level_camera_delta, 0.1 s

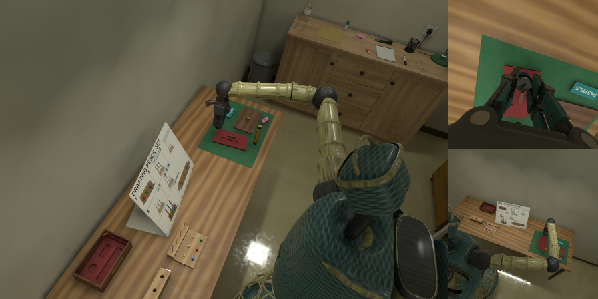R 124 1208 1268, 0 100 1, 35 -1 94, 25. Base. Camera 1315, 10 74 66, 99 -13 0

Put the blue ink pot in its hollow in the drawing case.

R483490446499500500492 B500500500
